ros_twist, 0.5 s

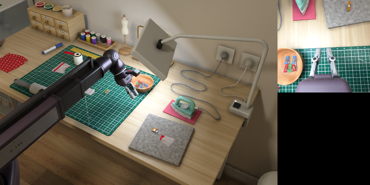R 620 389 63, 42 -42 -81, -71 -71 0, 14. Camera 407 -594 943, 18 74 -65, 97 -23 0

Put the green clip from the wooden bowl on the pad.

twist: {linear: {x: 0.029, y: 0.234, z: 0.000}, angular: {x: -0.01, y: 0.01, z: 0.00}}
gripper: {position: 0.014}
